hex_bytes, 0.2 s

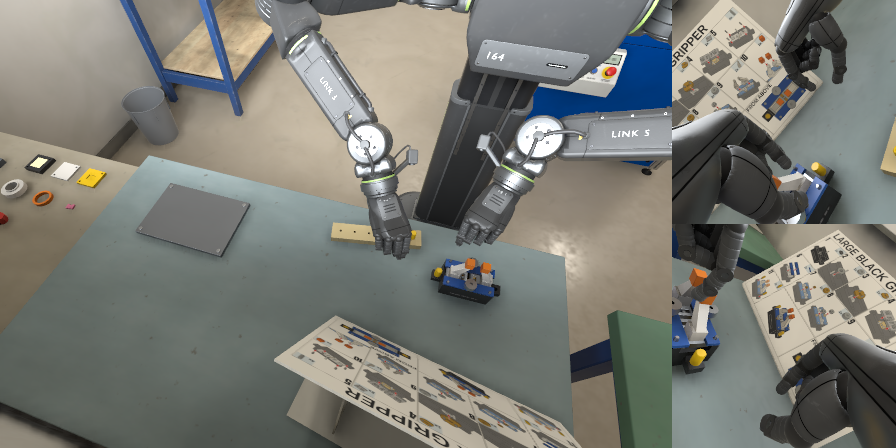R 105 571 316, 7 99 -15, 28 -16 -95, 12, tips 12 22 104, 13 57 106, 5 37 62, -8 34 56, -18 33 50. L 236 557 335, -7 100 -6, 64 9 76, 13, tips 12 -21 105, 13 -58 106, 5 -36 62, -9 -34 56, -18 -33 50. Base. Camera 677, -1 84 54, 100 1 0

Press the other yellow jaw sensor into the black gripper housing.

7827B482C7AD86769DDA18008008008008008008008008008008008008008008009F58118EA7A97D66DBD67800800800800800800800800800800800800800800800800800800
